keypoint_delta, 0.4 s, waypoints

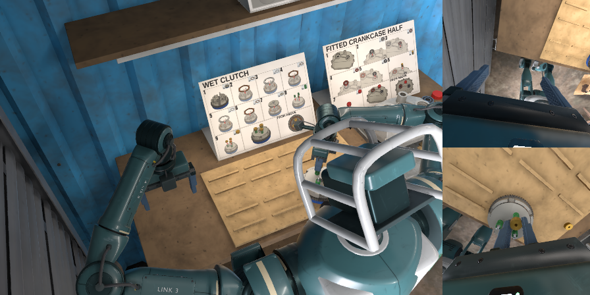R 264 1009 860, 0 100 0, 35 0 94, 23. L -171 789 587, 1 100 1, 92 -1 39, 110. Base. Camera 1126, -4 73 69, 100 6 0

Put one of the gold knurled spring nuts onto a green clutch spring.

R500509500508501522491501478 L501500501499501499499499498 B499500500
